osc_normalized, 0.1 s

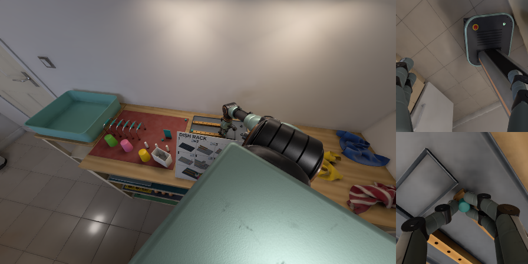R 343 -651 909, 0 0 -100, 15 99 0, 6, tips 0 -12 145, 12 11 147, -12 12 147. L 145 259 948, -5 -4 -100, -16 -99 4, 126, tips 0 75 145, 12 -74 147, -12 -74 147. Base. Head -50 51. Camera 99 -60 1682, 40 -48 -78, -77 -64 0

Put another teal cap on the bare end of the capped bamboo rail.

[0.000, 0.000, 0.000, 0.000, 0.000, 0.000, 1.00, 0.000, -0.019, 0.006, 0.000, 0.017, 0.005, 0.000, 0.022, 0.009, 0.000, 0.000, 0.000, 0.000, 0.000, 0.000, -1.00, 0.000, 0.000, 0.000, 0.000, 0.000, 0.000, 0.000, 0.000, 0.000, 0.000, 0.000, 0.000, 0.000, 0.000]
